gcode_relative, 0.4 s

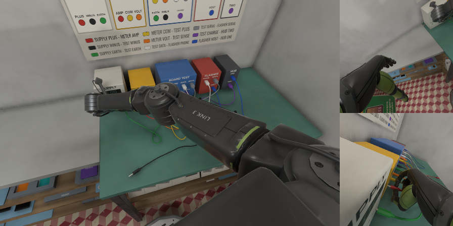R 599 -165 35, 27 -37 -89, -23 -92 31, 0, tips 19 36 106, 22 56 108, 7 45 63, -10 43 56, -22 42 51. L 332 327 258, 0 0 -100, -100 0 0, 96, tips 15 12 123, 21 -106 124, 4 -106 125, -13 -107 122, -28 -104 102. Base. Head -29 50. Camera 90 -35 575, 57 -32 -76, -49 -87 0

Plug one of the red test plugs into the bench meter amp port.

T1 M100 (thumb) 0.6 1.1 -1.0
T1 M100 (index) 0.0 -0.3 -0.5
